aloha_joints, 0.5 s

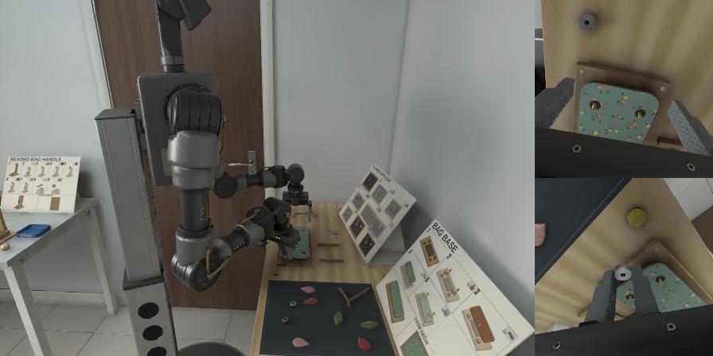R joints -10 3 -28 114 -1 -86 -6, 358 -87 77, 25 17 -95, -57 82 0, 19. L joints 16 -7 1 83 -21 -101 -93, 503 170 66, -3 -6 -100, 91 -42 0, 110. Torso joints 924. Base. Camera -8 -965 714, 30 89 -34, 94 -33 -2
[0.279, -0.124, 0.016, 1.441, -0.362, -1.756, -1.622, 1.00, -0.172, 0.051, -0.482, 1.991, -0.019, -1.508, -0.108, 0.17, 0.924, 0.000, 0.000, 0.000]

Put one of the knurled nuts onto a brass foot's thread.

[0.278, -0.125, 0.015, 1.442, -0.362, -1.757, -1.621, 1.00, -0.008, 0.002, -0.666, 1.800, -0.008, -1.485, -0.003, 0.00, 0.924, 0.000, 0.000, 0.000]
